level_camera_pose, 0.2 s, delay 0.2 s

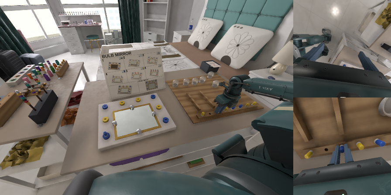R 423 494 431, -1 100 3, 96 0 26, 14. L -413 242 28, 0 100 1, -50 -1 86, 110. Base. Head -26 42. Camera 1328, 0 67 74, 100 0 0
R606623358499600503596500526014 L397560257500600501450499586110 B500500500 E500500

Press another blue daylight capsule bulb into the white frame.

R606619358499600503596500526000 L397561257500600501450499586110
